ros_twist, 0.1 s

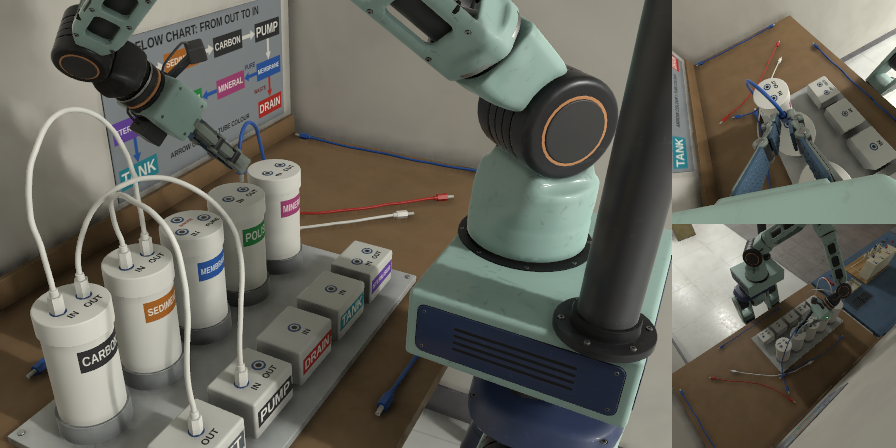R 480 -45 235, -18 -67 -72, -97 25 0, 14. Base. Camera -107 682 626, 43 -77 -48, -87 -49 1

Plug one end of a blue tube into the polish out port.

twist: {linear: {x: 0.000, y: 0.000, z: 0.000}, angular: {x: 0.00, y: 0.00, z: 0.00}}
gripper: {position: 0.000}
cmd_vel: {linear: {x: 0.000, y: 0.000}, angular: {z: 0.00}}
